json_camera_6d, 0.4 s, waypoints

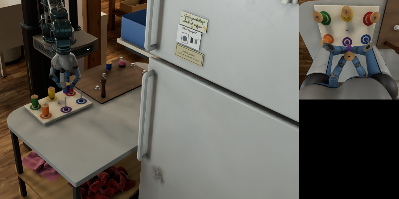R -370 -66 1623, -7 83 55, 100 6 3, 26, tips 0 -22 157, 22 0 157, 0 23 157, -23 0 157. Camera 988, 7 -84 -54
{"arm": {"position": [-0.370, -0.066, 1.623], "rotation": [0.010, -0.547, 0.837, 0.998, 0.062, 0.029], "gripper": 0.026, "thumb": [0.000, -0.022, 0.157], "index": [0.022, 0.000, 0.157], "middle": [0.000, 0.023, 0.157], "ring": [-0.023, 0.000, 0.157]}}

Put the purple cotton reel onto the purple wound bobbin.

{"arm": {"position": [-0.375, -0.049, 1.624], "rotation": [0.010, -0.541, 0.841, 0.998, 0.064, 0.029], "gripper": 0.012, "thumb": [0.000, -0.016, 0.154], "index": [0.011, 0.000, 0.152], "middle": [0.000, 0.011, 0.152], "ring": [-0.011, 0.000, 0.152]}}
